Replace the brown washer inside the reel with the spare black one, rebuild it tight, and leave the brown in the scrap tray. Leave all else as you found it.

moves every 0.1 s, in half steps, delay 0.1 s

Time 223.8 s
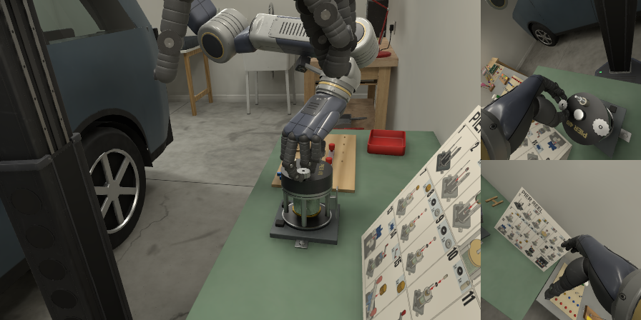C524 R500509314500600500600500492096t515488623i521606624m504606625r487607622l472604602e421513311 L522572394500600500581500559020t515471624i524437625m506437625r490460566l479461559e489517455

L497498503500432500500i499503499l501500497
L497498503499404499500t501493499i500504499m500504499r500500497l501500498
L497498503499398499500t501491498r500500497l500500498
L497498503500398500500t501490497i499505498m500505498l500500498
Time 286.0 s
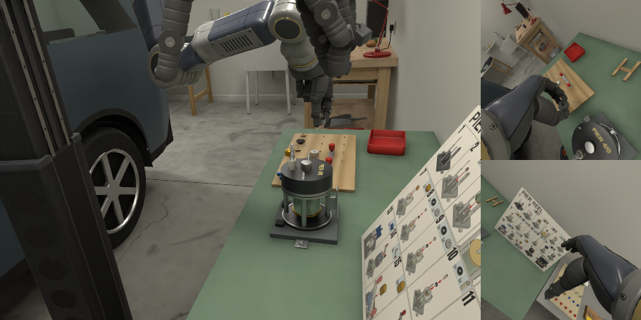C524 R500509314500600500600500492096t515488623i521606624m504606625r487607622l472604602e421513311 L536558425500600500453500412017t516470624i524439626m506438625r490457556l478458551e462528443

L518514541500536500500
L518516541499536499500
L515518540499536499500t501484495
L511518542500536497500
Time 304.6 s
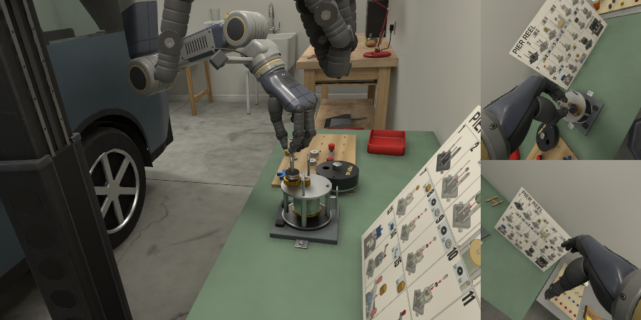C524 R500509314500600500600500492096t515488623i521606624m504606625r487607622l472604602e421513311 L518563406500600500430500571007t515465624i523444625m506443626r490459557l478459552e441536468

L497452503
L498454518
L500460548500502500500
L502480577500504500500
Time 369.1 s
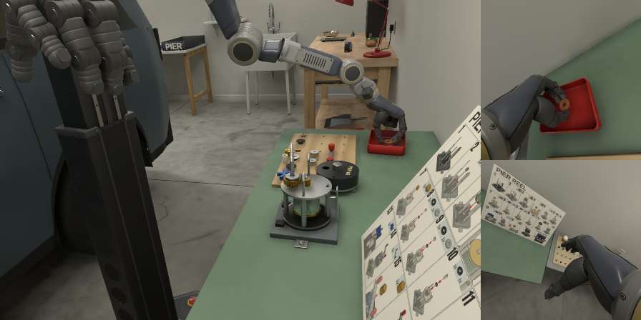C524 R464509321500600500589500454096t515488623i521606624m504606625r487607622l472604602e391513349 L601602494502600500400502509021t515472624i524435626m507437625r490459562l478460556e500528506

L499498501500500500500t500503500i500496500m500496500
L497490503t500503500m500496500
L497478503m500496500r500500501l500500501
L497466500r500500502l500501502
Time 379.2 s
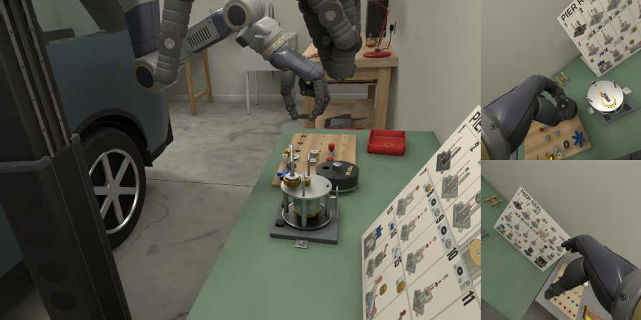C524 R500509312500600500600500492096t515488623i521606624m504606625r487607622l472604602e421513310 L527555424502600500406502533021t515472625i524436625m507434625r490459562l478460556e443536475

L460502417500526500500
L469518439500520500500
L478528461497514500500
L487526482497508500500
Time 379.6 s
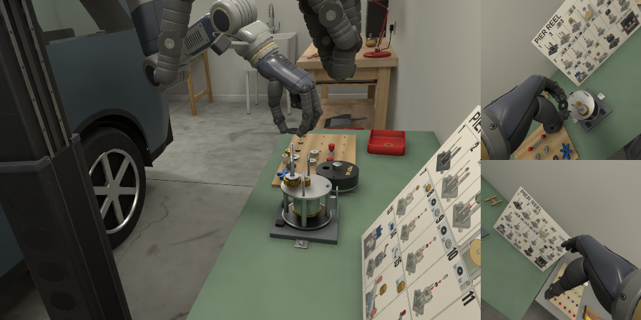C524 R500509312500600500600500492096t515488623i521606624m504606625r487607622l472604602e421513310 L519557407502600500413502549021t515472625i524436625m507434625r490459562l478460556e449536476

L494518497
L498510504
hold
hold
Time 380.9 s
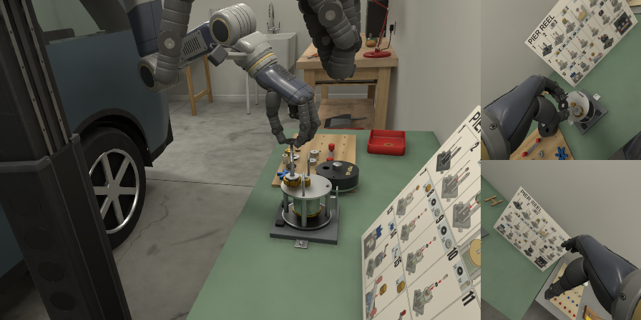C524 R500509312500600500600500492096t515488623i521606624m504606625r487607622l472604602e421513310 L519561406502600499414502551021t515472625i524436625m507434625r490459562l478460556e446536475

L497516503
L497526503
L497532503
L499532501
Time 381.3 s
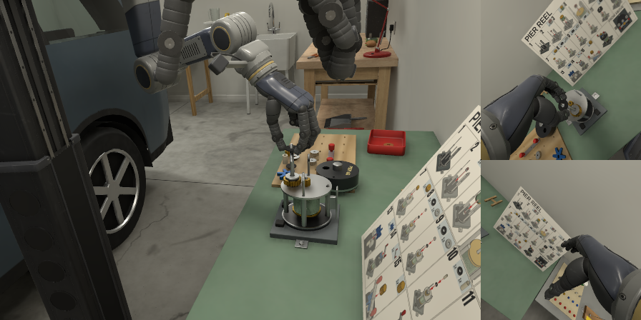C524 R500509312500600500600500492096t515488623i521606624m504606625r487607622l472604602e421513310 L518565406502600499414502551021t515472625i524436625m507434625r490459562l478460556e443536474

L499532501
L498532504
L498532504
L499530501
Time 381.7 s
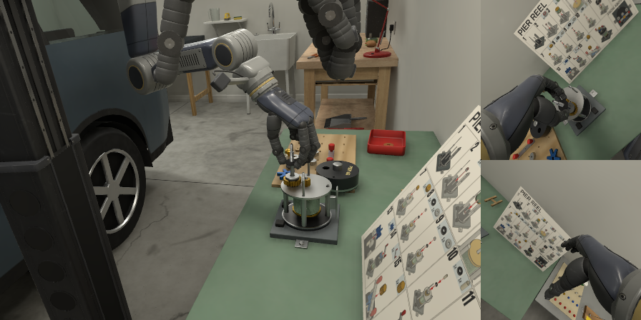C524 R500509312500600500600500492096t515488623i521606624m504606625r487607622l472604602e421513310 L518573406502600499414502551021t515472625i524436625m507434625r490459562l478460556e439536473

L499526501
L497520503
L498510504
hold
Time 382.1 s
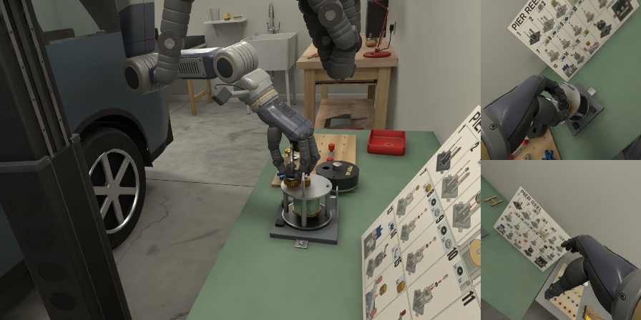C524 R500509312500600500600500492096t515488623i521606624m504606625r487607622l472604602e421513310 L518578406502600499414502551021t515472625i524436625m507434625r490459562l478460556e437536472

L499500501
hold
hold
Lt501498499
Lt500499500m500501500
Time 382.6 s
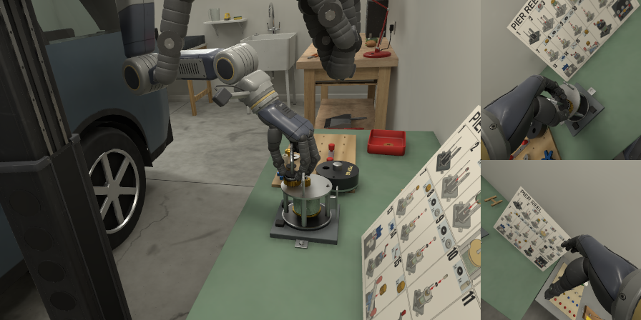C524 R500509312500600500600500492096t515488623i521606624m504606625r487607622l472604602e421513310 L518578406502600499414502551021t515472625i524436625m507434625r490459562l478460556e437536472

Lt500501500i500499500m500499500
L497496503t500502500i500497500m500497500
L497486503t500503500i500496500m500496500
L499472501t500505500i500495500m500495500
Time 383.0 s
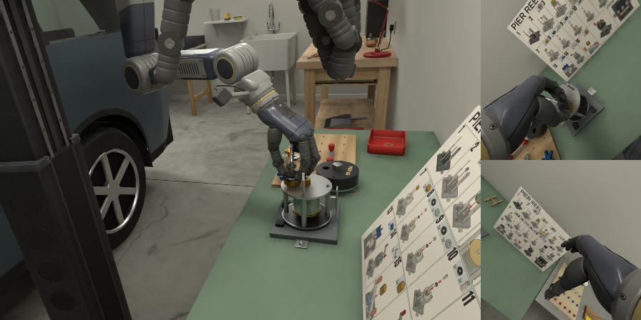C524 R500509312500600500600500492096t515488623i521606624m504606625r487607622l472604602e421513310 L518578406502600499414502551024t515473625i524435625m507433625r490459562l478460556e437536472

L499454501t500505500i500495500r500500502l500500501
L497438503t500503500l500501502
L497426503l500501503
L501424507r500500502e557494524
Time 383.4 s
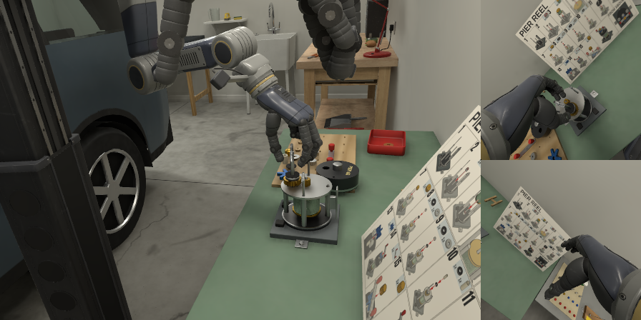C524 R500509312500600500600500492096t515488623i521606624m504606625r487607622l472604602e421513310 L518569406502600499414502551034t515478624i524429625m507428625r490459563l478460557e440536473

L517434533500492500500
L532452565500482500500
L540480586500478500500r500501501
L543506598500476500500
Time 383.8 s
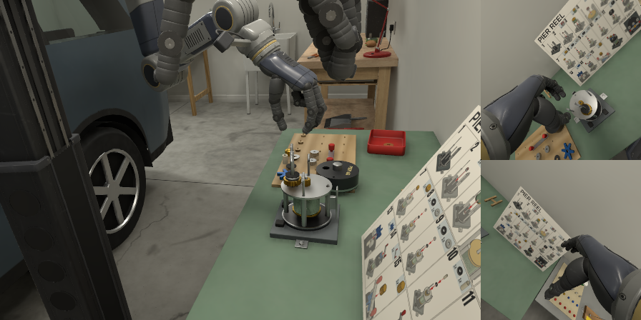C524 R500509312500600500600500492096t515488623i521606624m504606625r487607622l472604602e421513310 L522555412502600499411502546035t515478625i524429625m507428625r490459565l478461559e448536477

L539524602500476500500
L530532602500480500500
L520538603500486500500
L512544603501492499500
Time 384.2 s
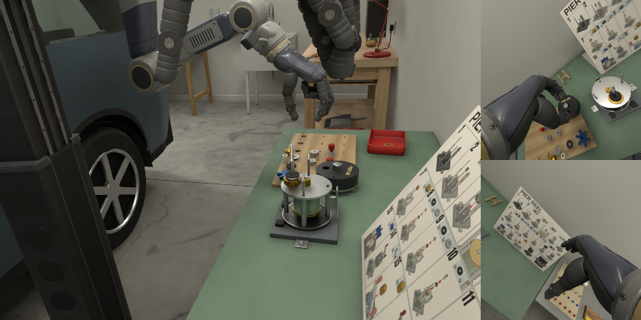C524 R500509312500600500600500492096t515488623i521606624m504606625r487607622l472604602e421513310 L531559434502600499405502530035t515478625i524429625m507428625r490460566l478461559e439536473

L504550599501498499500
L497552598500506500500
L490558596500512500500
L487564593501516499500
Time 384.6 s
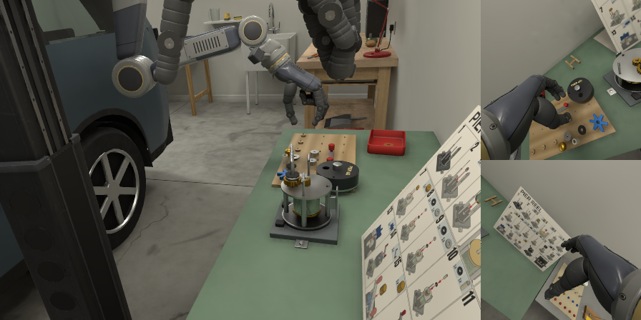C524 R500509312500600500600500492096t515488623i521606624m504606625r487607622l472604602e421513310 L532569455502600499404502529035t515478625i524429625m507428625r490460566l478461559e432536465

L484570584501520499500
L485574573501522499500
L488574552500518500500
L493568531501514501500
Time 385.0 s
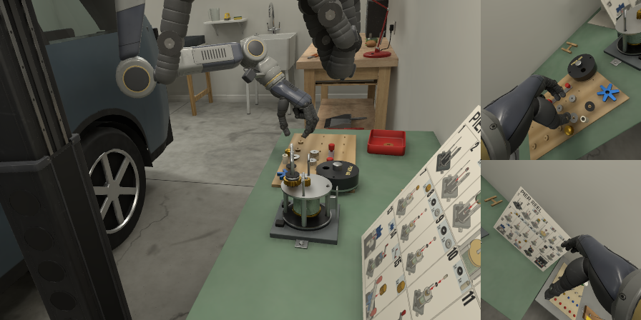C524 R500509312500600500600500492096t515488623i521606624m504606625r487607622l472604602e421513310 L530585473502600499409503541035t515478625i524429625m507428625r490460566l478461559e433536464

L498554515
L498538504
L497520500
hold
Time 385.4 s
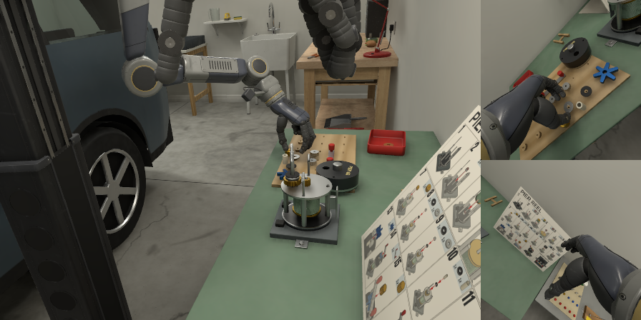C524 R500509312500600500600500492096t515488623i521606624m504606625r487607622l472604602e421513310 L529597477501600499412502547035t515478625i524429625m507428625r490460566l478461559e436536467

hold
hold
hold
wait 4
L500502500
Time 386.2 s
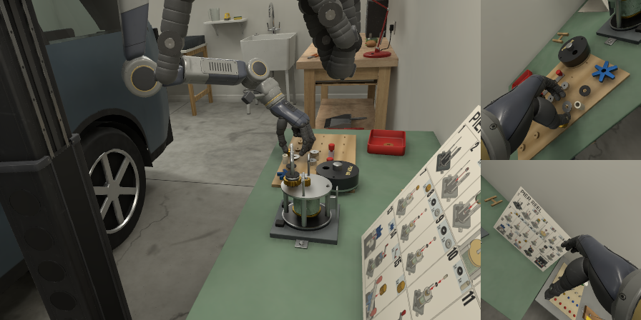C524 R500509312500600500600500492096t515488623i521606624m504606625r487607622l472604602e421513310 L529598477501600499412502547035t515478625i524429625m507428625r490460566l478461559e436536466

L501506501
L500512503
L499514501
L499514501
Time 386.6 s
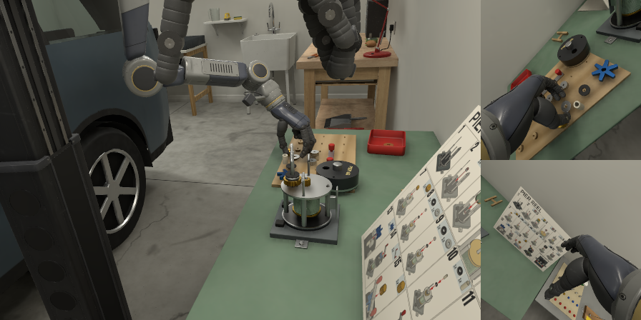C524 R500509312500600500600500492096t515488623i521606624m504606625r487607622l472604602e421513310 L529600477501600499412502547035t515478625i524429625m507428625r490460566l478461559e436536467

L499512501
hold
hold
hold
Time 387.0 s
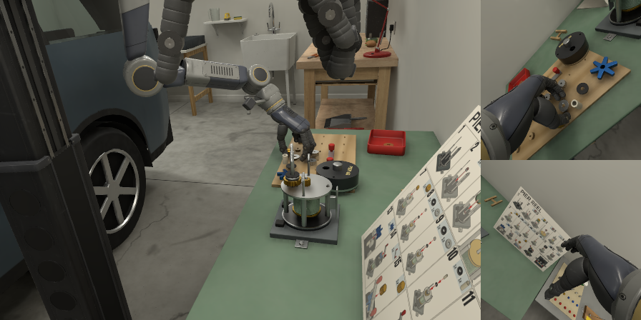C524 R500509312500600500600500492096t515488623i521606624m504606625r487607622l472604602e421513310 L529602477501600499412502547035t515478625i524429625m507428625r490460566l478461559e436536467

Lt500494500i500504500m500505500
hold
Li500504500m500505500
Lt500495500i500504500m500505500
Lt500495500i500504500m500505500
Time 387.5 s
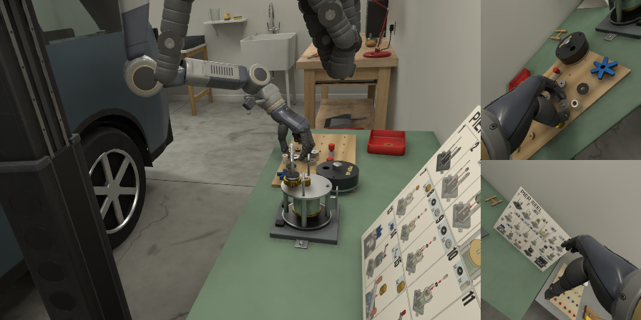C524 R500509312500600500600500492096t515488623i521606624m504606625r487607622l472604602e421513310 L529602477501600499412502547025t515473625i524433625m507433625r490460566l478461559e436536467

Lt500500499i500504501m500503500
Lt500497499i499500500m499502499
Lt500495499r500499498l501500499
Lt500494499i499501499m500502499r500500497l501500498
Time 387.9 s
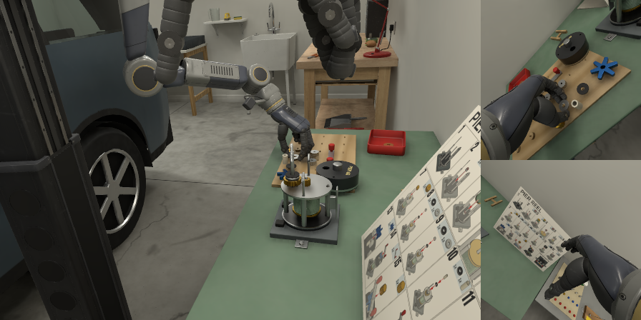C524 R500509312500600500600500492096t515488623i521606624m504606625r487607622l472604602e421513310 L529602477502600499412502547022t515473624i524435626m506436626r490460566l478461559e436536467

Ll501500497
Lm500503499r500500498
hold
hold
L499490501
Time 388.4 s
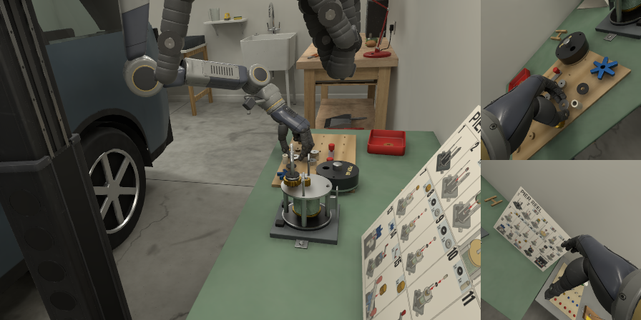C524 R500509312500600500600500492096t515488623i521606624m504606625r487607622l472604602e421513310 L529602477501600499412502547022t515471624i523434625m506435626r491460563l479461556e436536467

L499478501
L497466503r499499499l500499499
L497456500500502500500
L498442491500506500500
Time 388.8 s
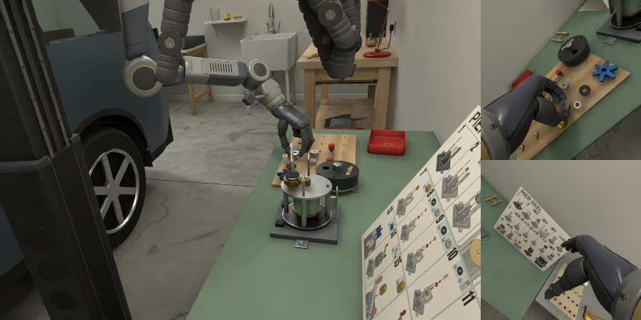C524 R500509312500600500600500492096t515488623i521606624m504606625r487607622l472604602e421513310 L529597477502600499412502547022t515471624i523434625m506435626r490460562l479461556e436536467

L495430480500512500500
L492424461500518500500
L490424444500522500500
L488428433499522501500
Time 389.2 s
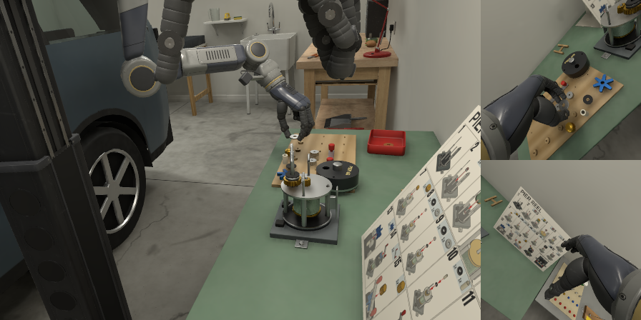C524 R500509312500600500600500492096t515488623i521606624m504606625r487607622l472604602e421513310 L528581471502600500417502556022t515471624i523434625m506435626r490459562l479460555e435536466

L487434426499522501500
L487442420500518500500
L486448416500512500500
L485452411497506500500
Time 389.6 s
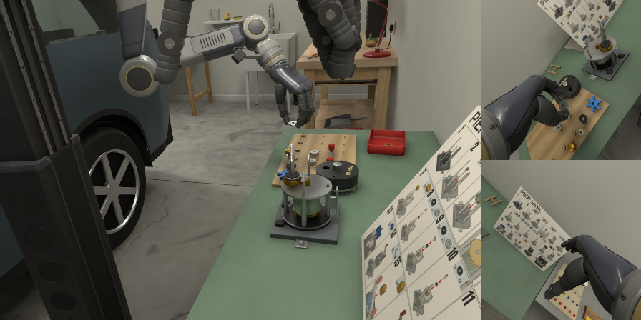C524 R500509312500600500600500492096t515488623i521606624m504606625r487607622l472604602e421513310 L526569456501600500425501567022t515471624i523434625m506435626r490459562l479460555e435536467

L485456411
L485460411500496500500
L485464409500490500500
L485470406499484499500
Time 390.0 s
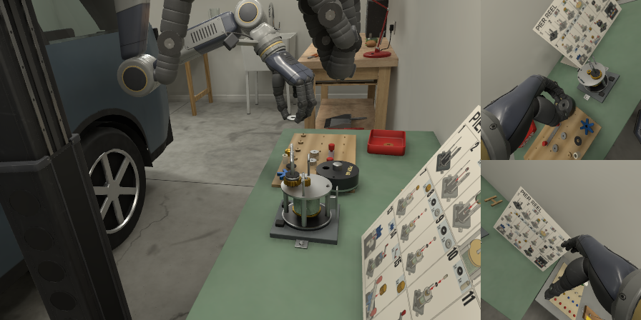C524 R500509312500600500600500492096t515488623i521606624m504606625r487607622l472604602e421513310 L523559436501600500426501568022t515471624i523434625m506435626r490459562l479460555e435536469

L485478406497482500500e534500529
L485488409497480500500e551498532
L487500420499480499500
L487516438499486499500
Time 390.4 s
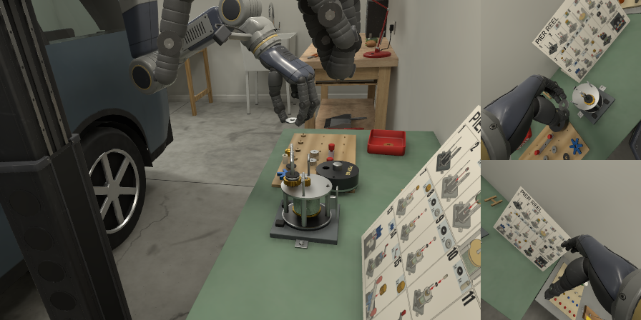C524 R500509312500600500600500492096t515488623i521606624m504606625r487607622l472604602e421513310 L520554416502600499418502558022t515471624i523434625m506435626r490459562l479460555e443536475

L492530461497492500500
L494528481499496501500
L494520497
hold
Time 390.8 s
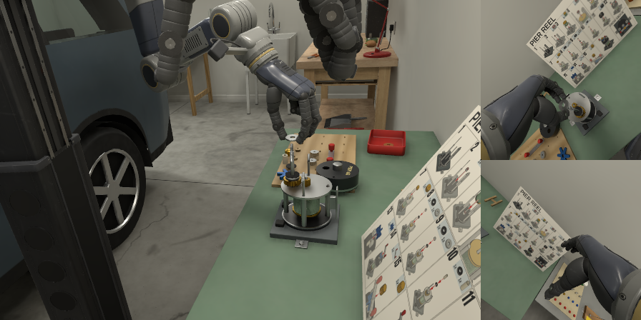C524 R500509312500600500600500492096t515488623i521606624m504606625r487607622l472604602e421513310 L519559406502600499414502552022t515471624i523434625m506435626r490459562l479460555e447536476

L498502504
hold
hold
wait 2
L498498504
